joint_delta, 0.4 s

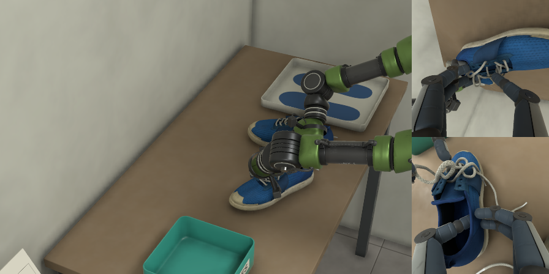R joints -13 13 49 58 -78 11, 497 36 49, 36 56 -75, 82 -57 -3, 1, tips 0 -15 127, 12 0 126, -12 7 129. L joints 8 -4 83 33 -48 -158, 485 131 107, 3 -73 -68, 86 37 -35, 40, tips 0 29 145, 12 -27 147, -12 -28 146. Torso joints 822. Base. Camera 23 1438 1213, 37 -72 -59, -89 -45 -1

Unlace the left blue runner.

R495495493500526476499t500515491i500495498m500489493 L486504483498518507501t500500501i500500500m500500500 B500500500
